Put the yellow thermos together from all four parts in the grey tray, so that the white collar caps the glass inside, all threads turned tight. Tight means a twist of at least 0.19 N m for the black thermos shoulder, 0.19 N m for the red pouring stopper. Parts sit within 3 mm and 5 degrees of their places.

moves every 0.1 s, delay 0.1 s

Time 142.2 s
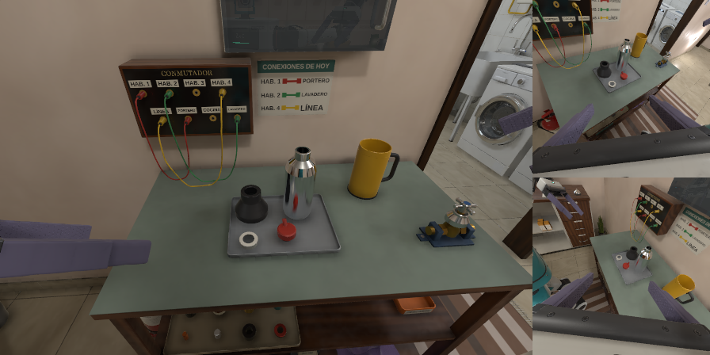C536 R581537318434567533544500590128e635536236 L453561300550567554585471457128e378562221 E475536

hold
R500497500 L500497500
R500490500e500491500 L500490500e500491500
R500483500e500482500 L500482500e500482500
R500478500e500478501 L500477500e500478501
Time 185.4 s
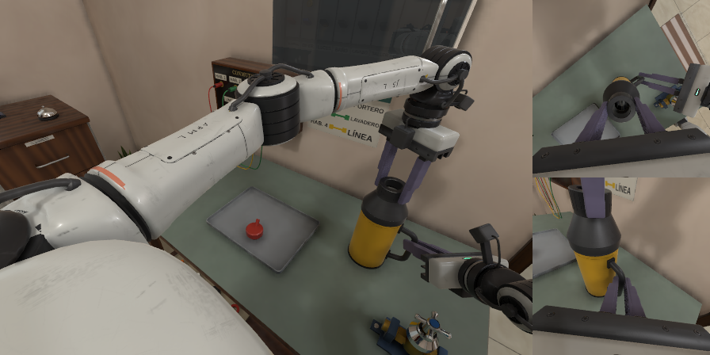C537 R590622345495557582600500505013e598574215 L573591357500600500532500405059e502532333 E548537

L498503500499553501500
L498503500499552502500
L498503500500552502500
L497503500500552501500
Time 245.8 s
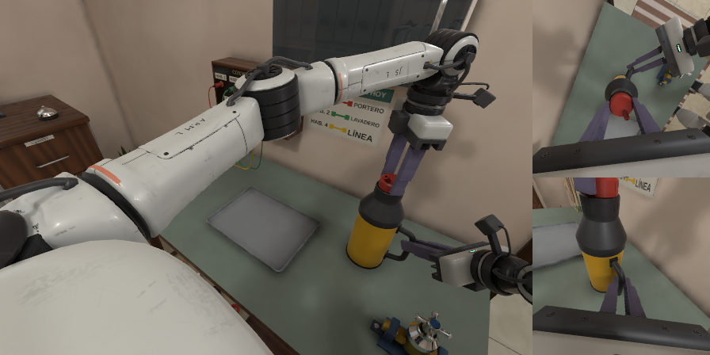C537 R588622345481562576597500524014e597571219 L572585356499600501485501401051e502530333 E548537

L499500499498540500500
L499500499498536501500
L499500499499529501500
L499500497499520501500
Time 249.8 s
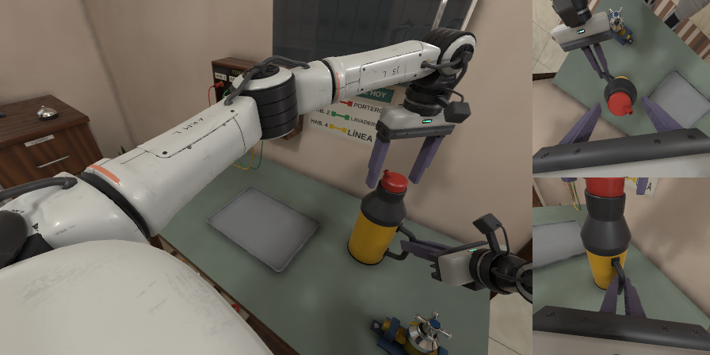C537 R588623345481563576597500524014e597570219 L573585358502600502401502485094e501530333 E548537

R499500500498500501500 L496483495
R499500499 L497476497500501500500
L494473495503500496500
L490474492506500492500
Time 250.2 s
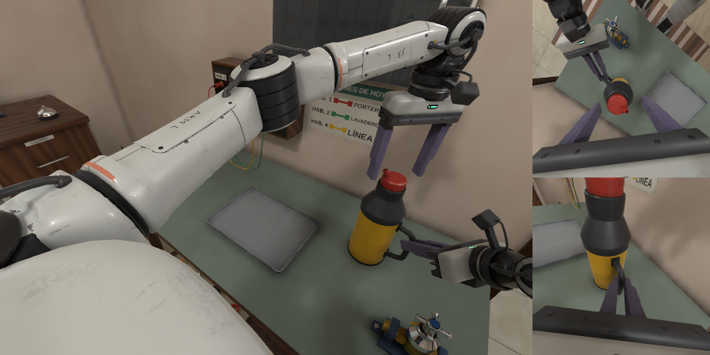C537 R588623345481564574597501524014e597569221 L571578356500600501401500488094e501527333 E548537

R500498498 L484480490508500489500
R500496496 L482487488509500487500
R502495493 L481491487509500487500
R504490488 L480491485509500486500
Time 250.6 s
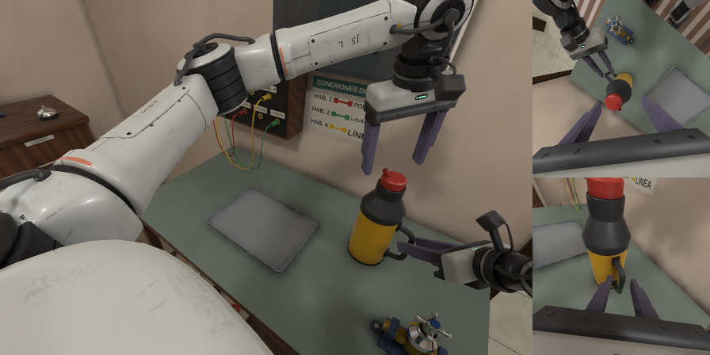C537 R589622344481564574597501524042e598569220 L565569352516598513402518490094e482525342 E548537

R505484482 L480492485509500486500
R506480476 L484494488506500490500
R507477473 L491497493504500494500
R508476473 L497499497
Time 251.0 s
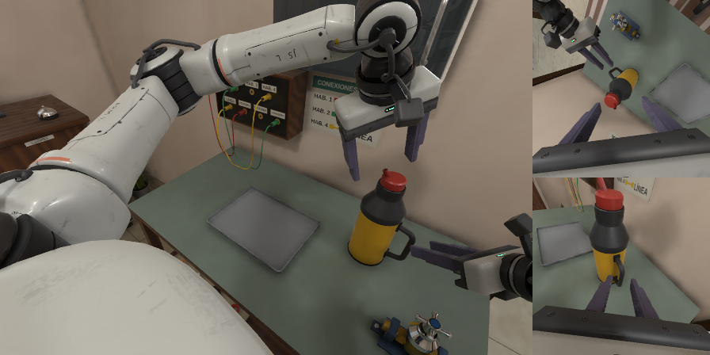C537 R591614335481564574597501524042e604567211 L557565346536589527408539494094e464527346 E548537

R507477473
R506479475 L499500500499500500500
R505481479
R503487486
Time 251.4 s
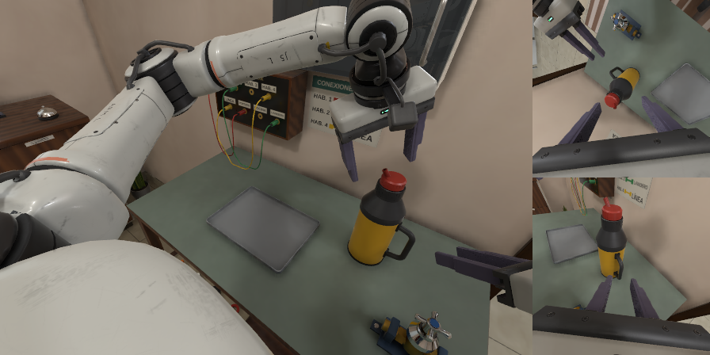C537 R594605325481564574597501524042e610562199 L556565345537589527409540494094e462527347 E548537

R502492491
hold
hold
hold
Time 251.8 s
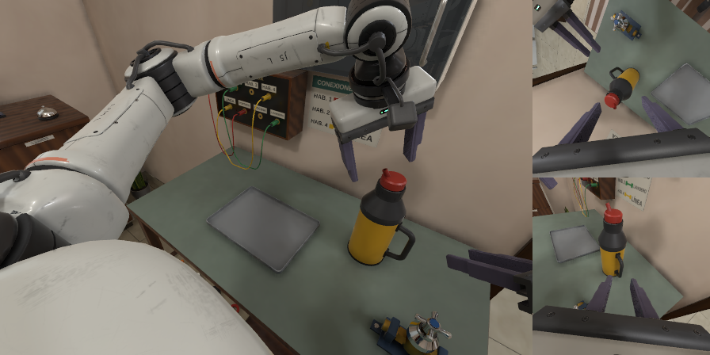C537 R595601320480564574597501524042e611560195 L556565345537589527409540494094e462527347 E548537

R500500500
hold
hold
hold
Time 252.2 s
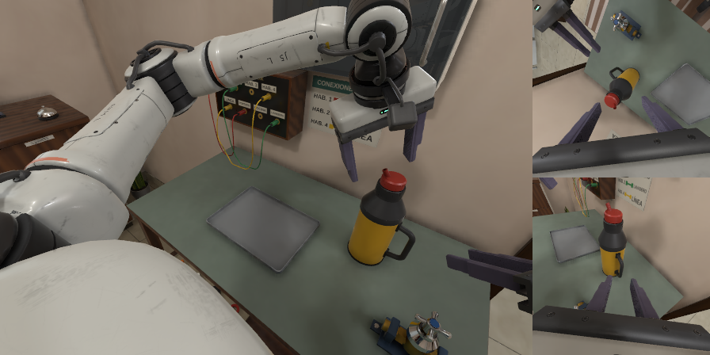C537 R595601320480564574597502524042e611560195 L556565345537589527409540494094e462527347 E548537

hold
hold
hold
hold
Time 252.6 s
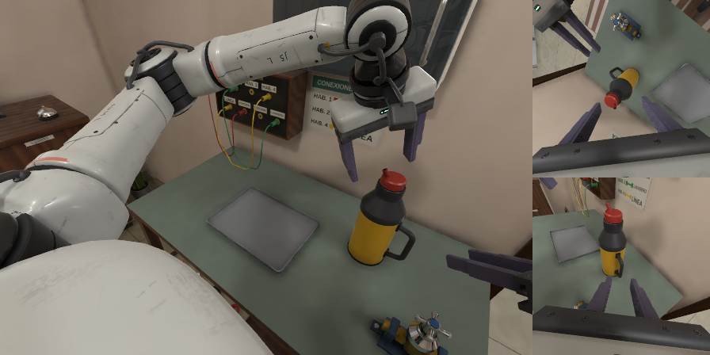C537 R595601320480564574597502524042e611560195 L556565345537589527409540494094e462527346 E548537

done
